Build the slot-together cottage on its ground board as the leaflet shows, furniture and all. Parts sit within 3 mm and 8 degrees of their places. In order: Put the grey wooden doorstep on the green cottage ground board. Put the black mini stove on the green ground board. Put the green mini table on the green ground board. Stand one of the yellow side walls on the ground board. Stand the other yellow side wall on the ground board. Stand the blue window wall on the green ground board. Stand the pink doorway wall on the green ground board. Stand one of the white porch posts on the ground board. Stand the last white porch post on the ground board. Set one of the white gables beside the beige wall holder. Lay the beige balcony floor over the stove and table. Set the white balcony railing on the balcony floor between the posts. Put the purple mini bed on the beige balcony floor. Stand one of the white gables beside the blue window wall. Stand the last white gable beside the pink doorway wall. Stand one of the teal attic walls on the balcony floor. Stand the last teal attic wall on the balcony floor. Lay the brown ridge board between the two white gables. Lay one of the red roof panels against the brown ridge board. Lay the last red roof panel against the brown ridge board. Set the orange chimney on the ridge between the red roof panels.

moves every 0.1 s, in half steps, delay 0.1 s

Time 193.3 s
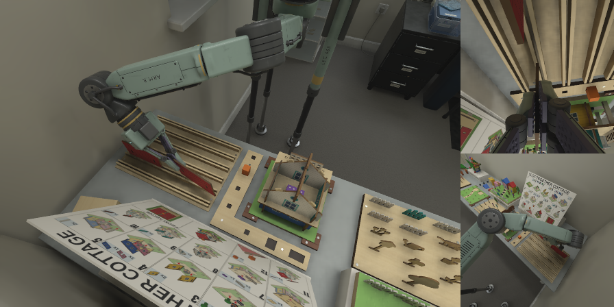C556 R465627330556575464563490577003e520562366

R593484452507538489500
R595478455505538491500e611468494
R592466460504536489500e616480495
R592454463504538489500e622490500
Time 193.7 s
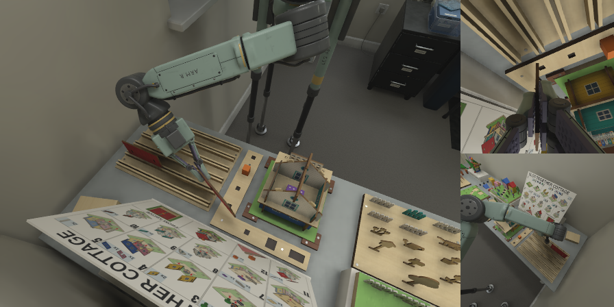C556 R484623320549573452581482556003e543556364

R585440474503536487500e619492508
R583430484501536486500e615494517
R580422491500536484500e612496522
R577420496499536483500e608504527
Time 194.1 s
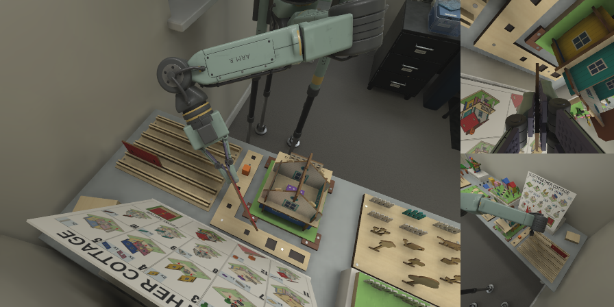C556 R502610316541570441591474532003e568554368

R578418503499534483500e605502536
R579420510499534480500e599488551
R579430518499534480500e600496555
R582440521498534478500e603516555
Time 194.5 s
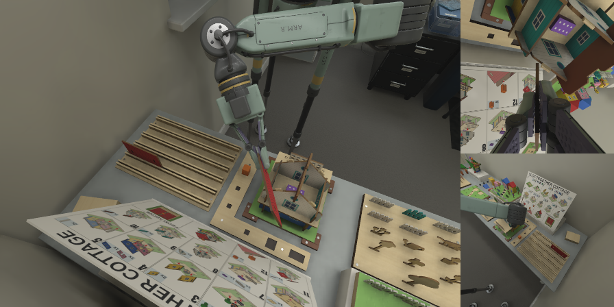C556 R518593317533565431592462508003e590554377

R588458525499532477500e605522564
R593476527501530476500
R595496528500530474500
R597514523500528472500
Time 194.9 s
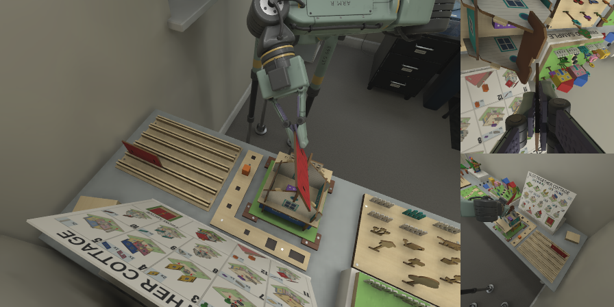C556 R536586322525560424584448487003e611558393

R593538512500524469500
R577554496500518466500
R548576483500512466500e523522522
R519586479500510469500e501514489
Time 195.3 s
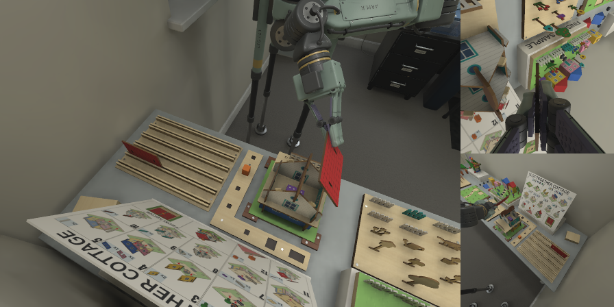C556 R554594324526554420567430475003e623564406

R493572488500506482500e490510472
R483546501501504492500
R487520506
hold
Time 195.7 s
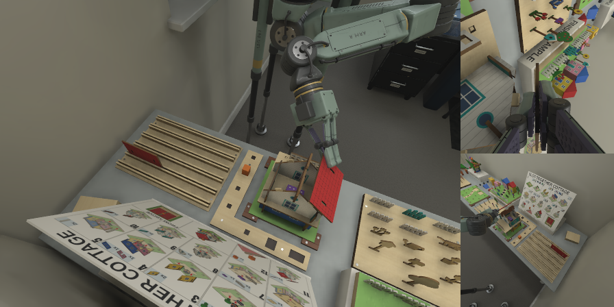C556 R553607322528550418557423472003e621565402

hold
hold
R496506501500500503500
R493510501
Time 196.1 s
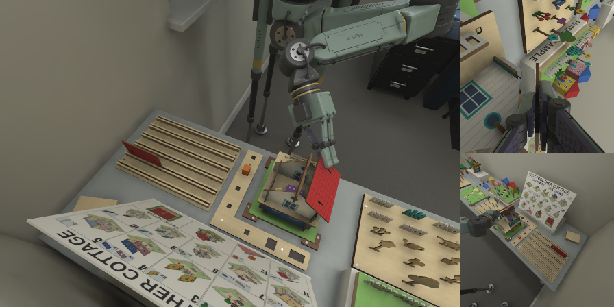C556 R553608322528551419558423472003e621566402

R491510502
R494508502
R497506503
R497504503
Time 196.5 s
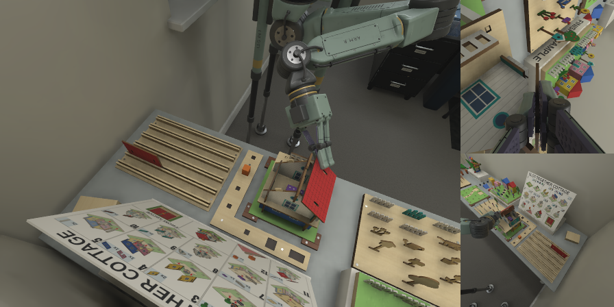C556 R552609323528551418558423472003e620566400

R496504501
R496504501
R497506503
R497506503
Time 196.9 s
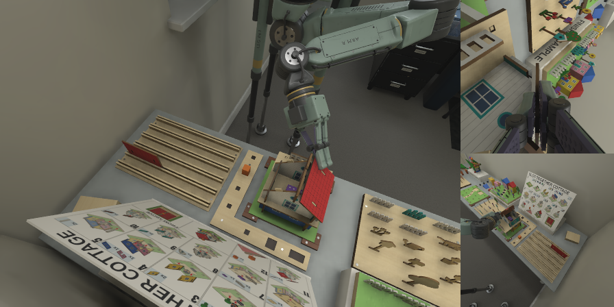C556 R551610323528551418558424472003e619566399

R497504503
R496504501
hold
hold
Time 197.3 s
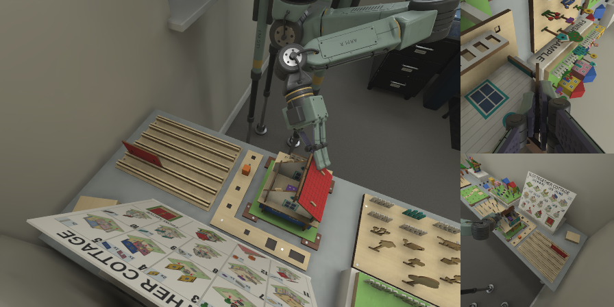C556 R550611323528551418558424472003e619566398

hold
R500500500500500500510
R500500500500500500507
hold
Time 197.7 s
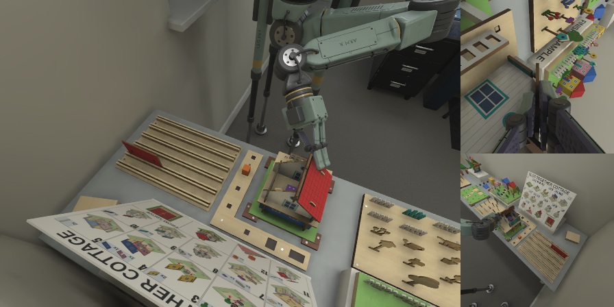C556 R550611323528551418558424472010e619566399

hold
R503500503
R508500516
R515500531
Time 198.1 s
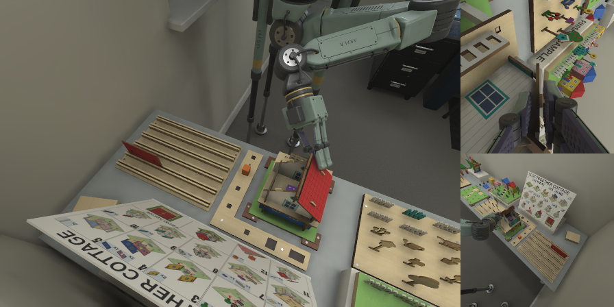C556 R551611325528551418558424472013e620566400

R516500536503496503500e516506523
R513502528506490508500
R506502516511480514500
R499504508515474519500
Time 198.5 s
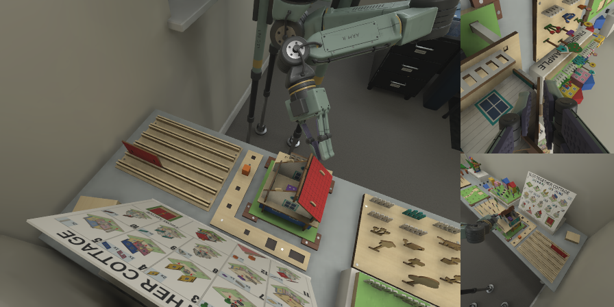C556 R553611331530556423564428473013e622567402

R489502506518472522500
R487504506518472522500
R482504507517472520500
R478504508518470519500e469486463
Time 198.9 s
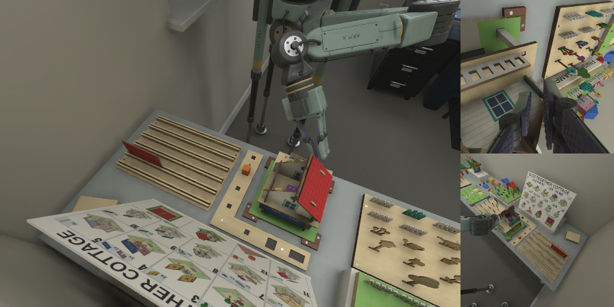C556 R551612332535570437579442480013e617568394

R474504509518472519500e466472471
R469502510517470520500e466478471
R464504509518470522500
R458504509518472522500
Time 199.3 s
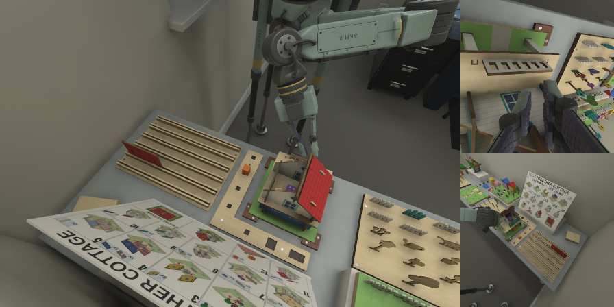C556 R545613334536581454589456491013e610565387

R455504509518472522500
R451504510517472520500e462490469
R445504509517472520500e460474476
R440502508517472520500e458482475
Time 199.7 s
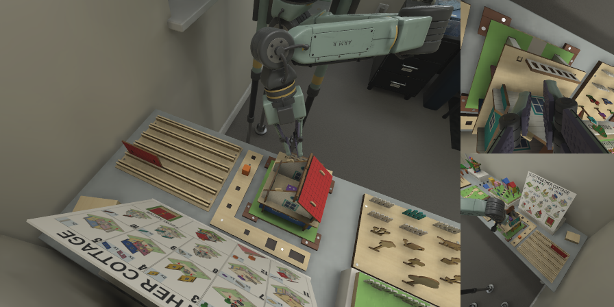C556 R534614336530591472595470506013e602563381

R435504507518472522500
R433508506518472522500
R429510505517472520500
R424512506517472520500
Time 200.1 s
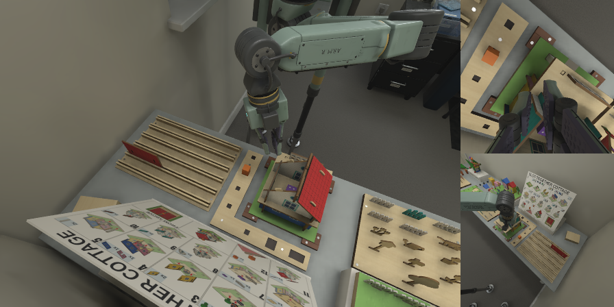C556 R520615337520597489596483523013e593565373

R422514502518472522500
R423516501516472523500
R420516501516472523500
R420516501517472520500
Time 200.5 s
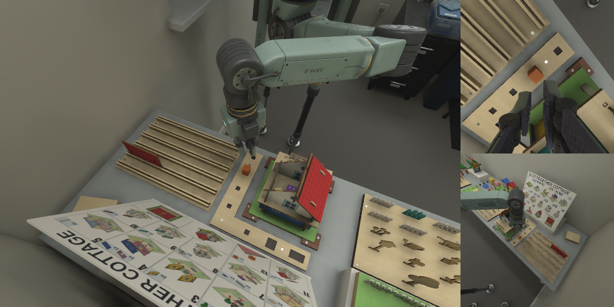C556 R504618338506600504591493541013e584570367

R419518499517472520500
R422518500515472521500
R422518500516472523500
R422516500518472522500
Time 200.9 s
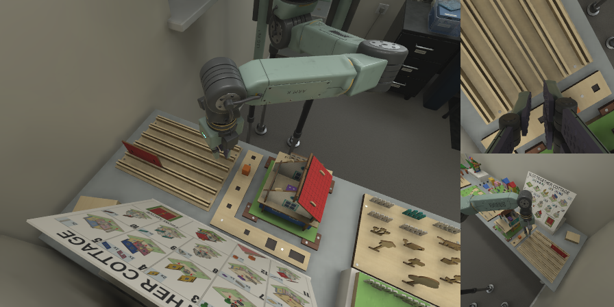C556 R487622338489598516581499558013e576576362

R422516500518470522500
R425514500516472523500
R428512500515472521500
R430512500515472521500
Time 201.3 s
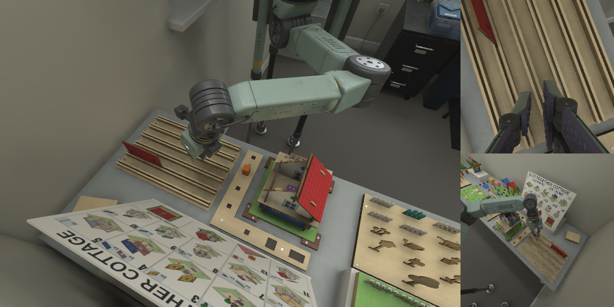C556 R471625338471593524568502574013e571584358

R430514500516470523500
R429514499516470523500
R435514499517472520500
R440516503515474519500
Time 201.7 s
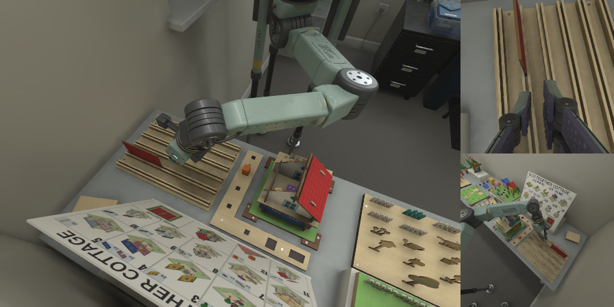C556 R457628337452584527550501586013e567592357

R457518504510482515500
R472520507
R488512505
R497506503500500500500
